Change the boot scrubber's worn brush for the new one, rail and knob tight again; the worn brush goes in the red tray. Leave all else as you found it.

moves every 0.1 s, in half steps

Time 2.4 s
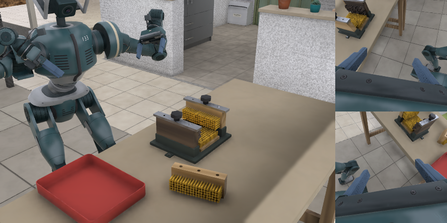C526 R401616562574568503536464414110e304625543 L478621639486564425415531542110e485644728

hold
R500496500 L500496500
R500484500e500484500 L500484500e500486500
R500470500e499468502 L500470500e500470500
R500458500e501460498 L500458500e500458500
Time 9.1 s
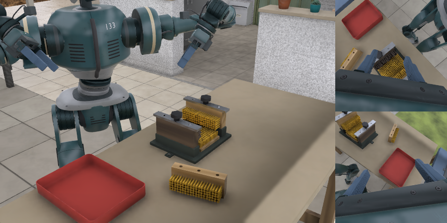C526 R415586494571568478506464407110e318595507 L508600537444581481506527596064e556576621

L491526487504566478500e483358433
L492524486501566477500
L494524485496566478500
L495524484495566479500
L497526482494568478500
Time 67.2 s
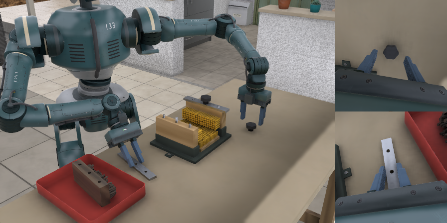C526 R473667494542573446422500438027e381620491 L577660551500600500576500435065e556586621

L500504500
hold
hold
R501482502 L501502502500488500500
R502462503 L501508502500478500500
R513438511500496500500 L500516503500478500500
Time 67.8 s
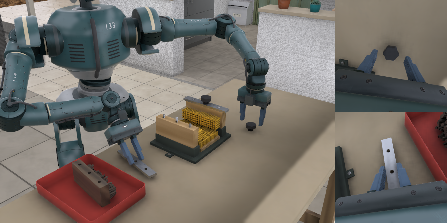C526 R473663494543573446422500438027e382619491 L577661552500600500581500441065e556586620

R524426520500490500500 L500524503500484500500
R537416530500486500500 L501526502
R544416537500482500500e546458491 L500524500500498500460
R547420537500482500500e548456495 L500516500500500500460
R544424537500484500500e549460499 L500506500500500500460
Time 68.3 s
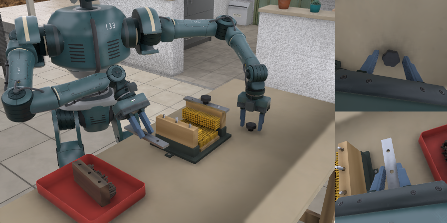C526 R482642502549573453431500428027e392609488 L577667552500600500585500448053e556587619

R537440530500486500500e537468500 L500500500500500500460
R524460520500490500500 L500500500500500500460
R511478509 L500498500500500500490
L500500500500500500490
L500500500500500500490
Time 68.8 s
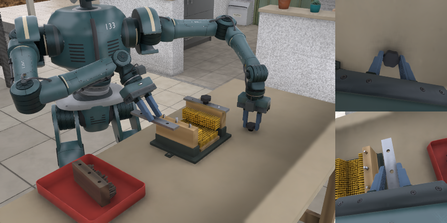C526 R488632506552573456436500423027e398603489 L577667552500600500585500448036e556587619

L500500500500500500490
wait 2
R517500510
R536502519
R549502526
R554502530
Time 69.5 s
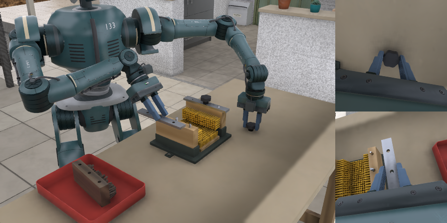C526 R494632510552573456436500423027e405604491 L577667552500600500585500448036e556587619

R555502532
R554502530
R538504522
R521508512
R509510506
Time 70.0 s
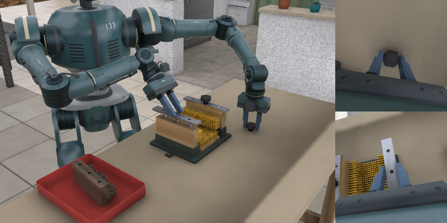C526 R506634516552573456436500423027e416604498 L577667552500600500585500448036e556587619

R503512500
R500508500
hold
hold
R498508501
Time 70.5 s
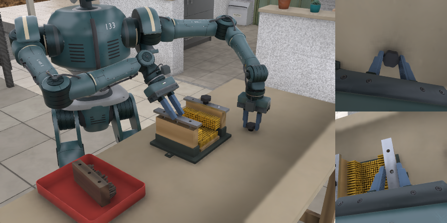C526 R506635516552573456436500423027e416604498 L577667552500600500585500448036e556587619

R498514501
R500518500
R500516500
R500510500
hold
hold
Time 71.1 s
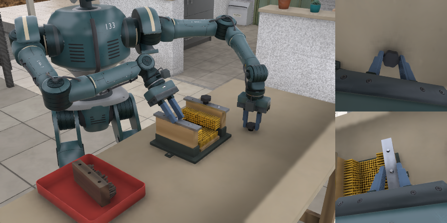C526 R506639516552573456436500423027e416606498 L577667552500600500585500448036e556587619

R500504500500500500520
hold
hold
hold
hold
hold
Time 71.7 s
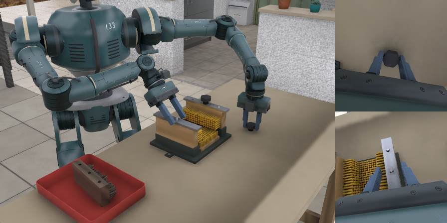C526 R506639516552573456436500423047e416606498 L577667552500600500585500448036e556587619

R500490500 L500488500
R500474500 L500470500
R489456495500500500533 L496446498
R470448482500502500500 L491426494500502500500
R446454467500506500500 L482416493500504500500
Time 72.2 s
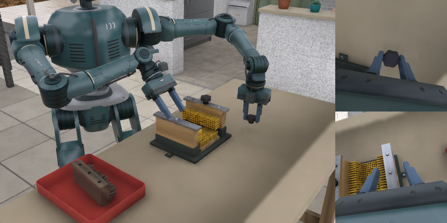C526 R503631515552573456435500424062e414603496 L576656551500600500585500447036e556585621

R425472455500510500500 L473416487500506500500
R414486446500512500500 L461420481500508500500
R409492443500512500500 L446426473500512500500
R406492442501514502500 L428436466502516499500
R407492444501514502500 L416450460502518499500
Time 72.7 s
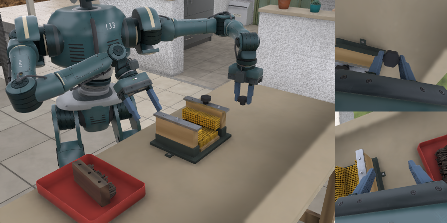C526 R481626501547573451428500431080e394602487 L564635545501600500580499439036e556584620

R411490446500512500500 L408464455501520502500
R411490446500512500500 L403476452501522502500
R421492453500510500500 L400484451500522500500
R444496467500508500500 L401488453500520500500e507506425
R467496479 L400488451498520501500e502502414
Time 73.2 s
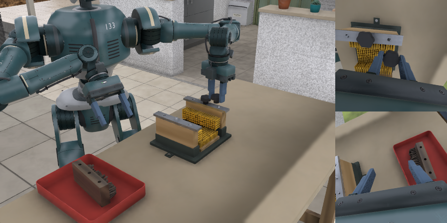C526 R459624488543573446421501438080e371602484 L538629532501600500566500425036e559587603

R487498489 L400488451498522501500e498500412
L400490451500522500500e491504403
R500500500 L403490452500522500500
L411500456500520500500
L426516463500516500500
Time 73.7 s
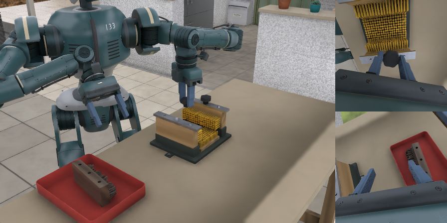C526 R458624487542573446421500439080e369602484 L511626519501600500550500414036e556588577

L447530474500510503500
L477536489500504503500
L496530498
hold
hold
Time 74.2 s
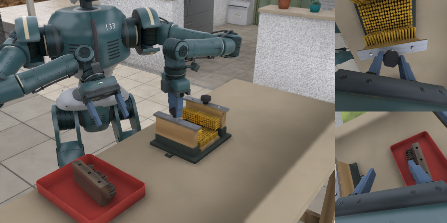C526 R458624487542573446421500439080e369602484 L504633516500600500546500411036e553591571

hold
L504500502500504500500
L508502504500508500500
L505506504
L501512502
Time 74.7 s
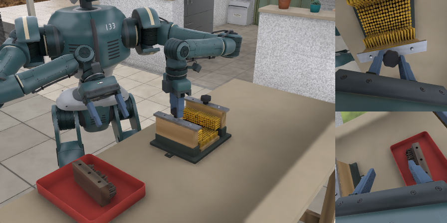C526 R458624487542573446421500439080e369602484 L505634516500600500543500410036e554591572

L500512500
L500510500
L500506500
hold
hold
L500504500500548500500
